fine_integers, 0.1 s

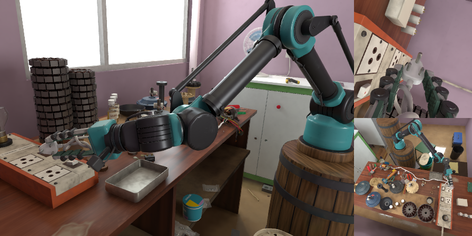R 1168 101 893, 87 -43 -25, 27 -3 96, 33. Camera 1030 716 1152, -24 -92 -30, -97 24 4
116813,10050,89288,15539,10666,7057,3320

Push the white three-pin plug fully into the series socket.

116908,10099,89190,14105,12006,4482,142
